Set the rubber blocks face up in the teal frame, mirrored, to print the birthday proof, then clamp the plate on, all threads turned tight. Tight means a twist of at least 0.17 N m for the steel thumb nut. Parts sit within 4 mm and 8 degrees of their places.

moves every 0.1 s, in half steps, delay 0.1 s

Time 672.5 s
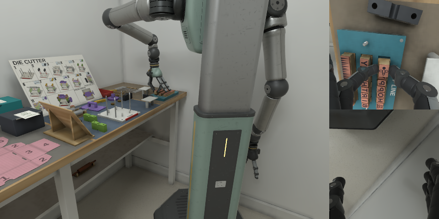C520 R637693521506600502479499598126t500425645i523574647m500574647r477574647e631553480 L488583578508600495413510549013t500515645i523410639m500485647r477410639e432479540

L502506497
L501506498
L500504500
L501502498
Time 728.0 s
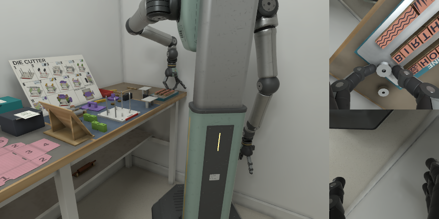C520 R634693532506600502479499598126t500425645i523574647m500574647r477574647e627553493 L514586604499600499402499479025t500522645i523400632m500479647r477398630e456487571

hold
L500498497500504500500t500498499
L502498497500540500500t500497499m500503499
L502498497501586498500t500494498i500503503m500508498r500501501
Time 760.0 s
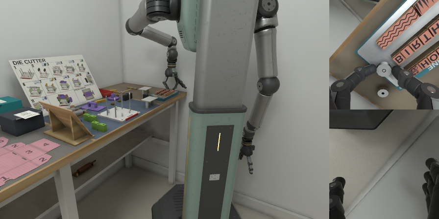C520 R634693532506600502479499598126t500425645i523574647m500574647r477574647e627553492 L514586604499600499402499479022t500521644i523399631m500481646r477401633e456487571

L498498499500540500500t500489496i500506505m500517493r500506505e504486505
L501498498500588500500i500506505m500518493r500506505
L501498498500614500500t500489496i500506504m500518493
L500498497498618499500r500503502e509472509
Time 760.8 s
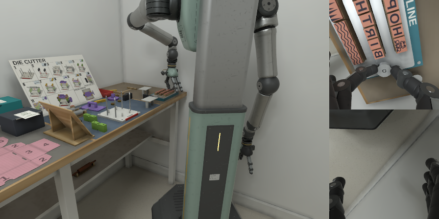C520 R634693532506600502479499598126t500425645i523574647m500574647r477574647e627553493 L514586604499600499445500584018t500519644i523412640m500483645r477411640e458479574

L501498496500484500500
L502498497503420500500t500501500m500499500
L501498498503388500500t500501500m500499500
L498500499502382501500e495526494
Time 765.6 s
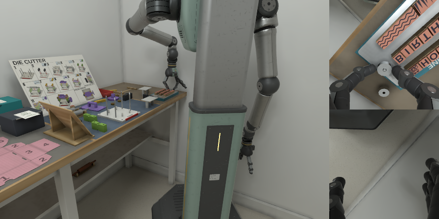C520 R634693532506600502479499598126t500425645i523574647m500574647r477574647e627553492 L514586604499600499402499481025t500522644i523399630m500479646r477398630e456487571

L500498497500508500500t500494498i500502502m500511497r500501500
L501498498500516500500t500486495i500505504m500523491r500504503
L501500498500524500500t500480492i500506505m500530486r500506505
L500498500500526500500t500484494i500506505m500523490r500506505
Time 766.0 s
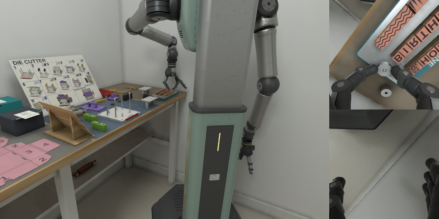C520 R634693532506600502479499598126t500425645i523574647m500574647r477574647e627553492 L514586604499600499401499489019t500520644i523400632m500483645r477400632e456486571

L500498500500526500500t500482493i500506505m500525489r500506505
L500500500500516500500t500480491i500507505m500527487r500506505
Lt500483493i500507505m500523490r500507505
Lt500489496i500507504m500515494r500506504
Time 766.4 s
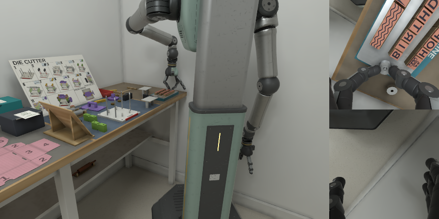C520 R634693532506600502479499598126t500425645i523574647m500574647r477574647e627553492 L514585604499600499400499504011t500516643i523406636m500487644r477406636e456485572

Li500507504m500515493r500502501
L497506498500502500500t500491496m500517492r500501501
L497506498500516500500t500490496i500505503m500518492r500502501
L497506498500530500500t500489496i500504502m500519491e503494502
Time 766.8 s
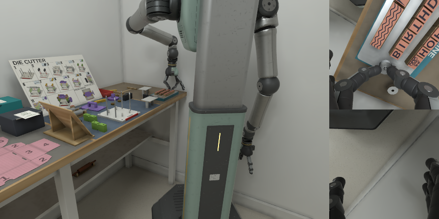C520 R634693532506600502479499598126t500425645i523574647m500574647r477574647e627553493 L514585604499600499400499506008t500514642i523415641m500488644r477410639e457485572

L497506498500536500500t500489495i500504502m500520490r500501500
L497506498500536500500t500488495m500521490r500502501
L497506498498536499500t500487494i500503501m500522488r500504502
L497506498498534499500
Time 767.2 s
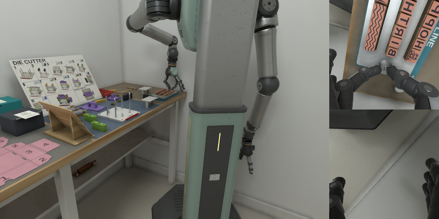C520 R634693532505600502479499598126t500425645i523574647m500574647r477574647e627552493 L514585604499600500404499529007t500513642i523419643m500488644r477413641e457483572

L497506498500522500500i500503501m500523488r500505502
Lr500504502
Li500501501r500504502
hold
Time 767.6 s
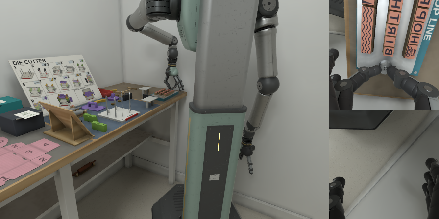C520 R634693532505600502479499598126t500425645i523574647m500574647r477574647e627552493 L514585604499600500410499545007t500513642i523422644m500488644r477419644e457482572

L497506498500502500500
L497506498500514500500
L497506498500528500500e506494505
L497506498498536499500
L497506498498538499500
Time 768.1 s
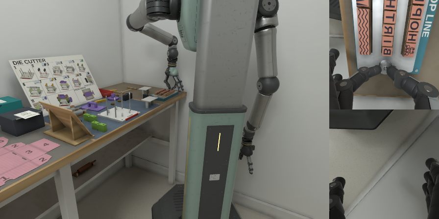C520 R634693532505600502479499598126t500425645i523574647m500574647r477574647e627552493 L514585604499600500416499554007t500513642i523422645m500488644r477421645e457481573

L497506498500538500500
L498506499500534500500
L498506499500522500500
hold
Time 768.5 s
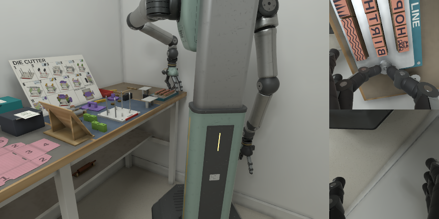C520 R634693532506600502479499598126t500425645i523574647m500574647r477574647e627552493 L514585604499600500433500575007t500513642i523422645m500488644r477421645e458480573

hold
L498506499500510500500
L498506499500518500500
L498506499500520500500
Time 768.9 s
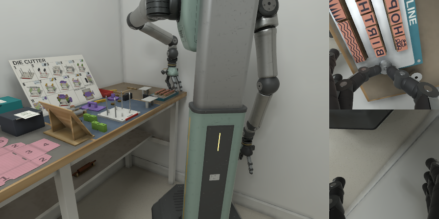C520 R634693532506600502479499598126t500425645i523574647m500574647r477574647e627552493 L514585604499600500437500577007t500513642i523422645m500488644r477421645e458479573

L498506499498518499500
L498506499498512499500
hold
hold
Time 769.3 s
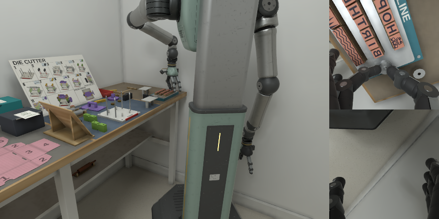C520 R634693532506600502479499598126t500425645i523574647m500574647r477574647e627552493 L514585604500600499448500586007t500513642i523422645m500488644r477421645e458478573

L498500499
hold
hold
hold
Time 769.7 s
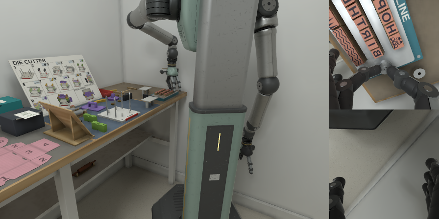C520 R634693532506600502479499598126t500425645i523574647m500574647r477574647e627553493 L514585604500600499449501586007t500513642i523422645m500488644r477421645e458478573

L500498497
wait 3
Lr500501500
L498500499t500489495i500497499m500519490r500498499
L498504499t500499499i500487493m500507497r500488493
L498506499t500508502i500480488m500493501r500482489
Lt500511503i500484489m500489503r500479486
Lt500513503i500488491m500487503r500485489
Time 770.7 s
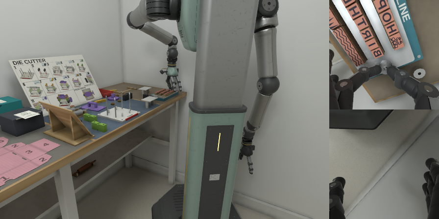C520 R634693532506600502479499598126t500425645i523574647m500574647r477574647e627552493 L514585604500600499449500586008t500514642i523412640m500488644r477413640e458478573

Lt500515504i500492493m500490502
Lt500516504m500496500
Lt500516504m500501500
L498504499500472500500t500506502
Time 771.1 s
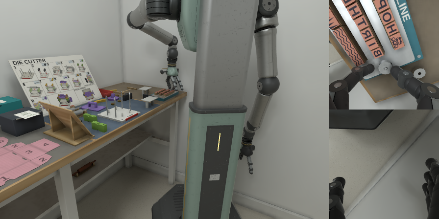C520 R634693532506600502479499598126t500425645i523574647m500574647r477574647e627553493 L514585604499600499449500586029t500523644i523399630m500476647r477398630e458479573

L500500497502428501500t500498500
L498500496502398501500t500494499
L500500497502390501500t500494499
L498500499502388501500e499524494
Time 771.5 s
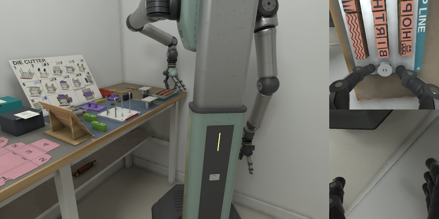C520 R634693532506600502479499598126t500425645i523574647m500574647r477574647e627552493 L514586604499600500416500555031t500527646i523398629m500478647r477398629e457483572

L498500499502390501500e503510500
L500500497500418500500t500499500e505496504
L500500497500462500500
hold
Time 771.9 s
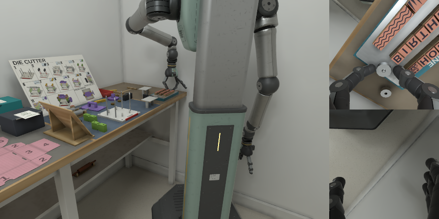C520 R634693532506600502479499598126t500425645i523574647m500574647r477574647e627552493 L514586604499600499402499482027t500524645i523398629m500479646r477398629e456485571

hold
L500500500500550500500t500498500m500501500
L500500497498600499500m500502500e509476509
L501500496498618499500t500493498i500503502m500510497r500503502
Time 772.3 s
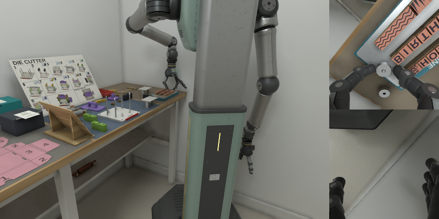C520 R634693532506600502479499598126t500425645i523574647m500574647r477574647e627552493 L514586604499600499400499493027t500523645i523398629m500479646r477398629e457484572

L500500497498620499500t500487495i500505505m500519493r500506505
L500500497498620499500t500483493i500506505m500525489r500506505e515470511
Re501502498 L501500498500614497500t500489496i500504503m500515494r500504503
L504500501500582497500t500497499i500498498m500503499r500499499
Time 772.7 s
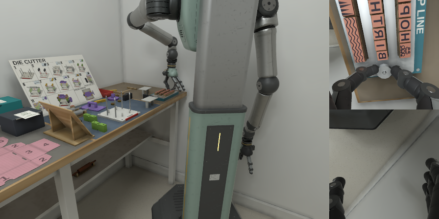C520 R634693532506600502479499598126t500425645i523574647m500574647r477574647e627552493 L513586603499600499432500573017t500520644i523400632m500484645r477402633e458478574

L506498499501538498500t500501501m500498501r500496497
L506498499500470500500t500501501i500494495m500498501
L503500500500418500500t500501500i500496496m500498500
L500500497500418500500t500501500i500496497m500498500e494516495
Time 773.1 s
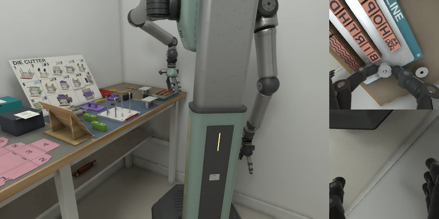C520 R634693532506600502479499598126t500425645i523574647m500574647r477574647e627553493 L513586604499600499453500588021t500521645i523402634m500483646r477400631e459476574

L498500496500442500500i500496496
L498500496502456501500
L500500497502460501500i500496496
L500500497500462500500
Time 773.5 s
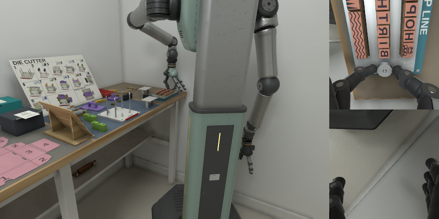C520 R634693532506600502479499598126t500425645i523574647m500574647r477574647e627553492 L514586604499600500417500556024t500522645i523402633m500481646r477399631e458479573

L498500499500456500500t500501500i500496497
L498500499500428500500
L500498500500404500500t500499500i500495496m500500501r500498498
L498498499502422501500t500498500m500503500r500499499
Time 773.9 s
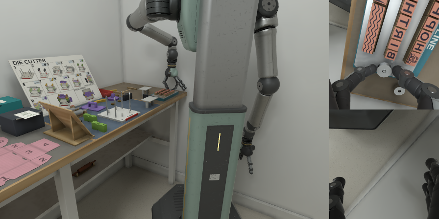C520 R634693532506600502479499598126t500425645i523574647m500574647r477574647e627553492 L514586604499600499402499519024t500522644i523400632m500481646r477399631e457482572

L498500499502462501500t500493498i500501501m500510497r500504503
L498500499500530500500t500489496i500505504m500517493r500506505e506490505
L498500499498588499500t500485495i500508506m500523490r500506505
L498498499498616499500t500488495i500507506m500521491r500506505
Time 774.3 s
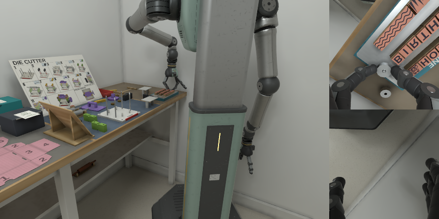C520 R634693532506600502479499598126t500425645i523574647m500574647r477574647e627552493 L514586604499600499400499494020t500520644i523400632m500482646r477401632e457484572

L500498500500622497500t500487495i500506505m500522491r500507505e512470511
L502498501500624497500i500507504m500520492r500507505
L503498500500616500500t500491497i500505503m500515495r500504503
L501498498500582500500t500497499i500498499m500505498r500498499
